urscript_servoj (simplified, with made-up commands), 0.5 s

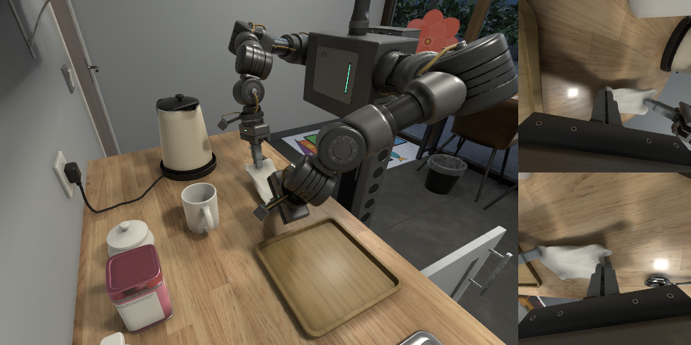R joints 104 -16 -103 66 -64 21 -3, 520 164 51, 0 27 -96, 0 -96 -27, 3. L joints -66 130 40 87 -27 47 142, 562 333 30, -1 -64 -77, -1 -77 64, 2. Torso joints 699. Camera 821 780 463, -37 -75 -54, -89 45 -1
right: servoj([1.8075, -0.2709, -1.7992, 1.1487, -1.1095, 0.3580, -0.0561])
right: rq_move(247)
left: servoj([-1.1545, 2.2757, 0.6937, 1.5111, -0.4724, 0.8206, 2.4812])
left: rq_move(251)
set_torso([0.699])

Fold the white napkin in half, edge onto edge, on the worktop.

right: rq_move(255)
left: servoj([-1.1538, 2.2742, 0.6935, 1.5147, -0.4726, 0.8183, 2.4816])
left: rq_move(223)
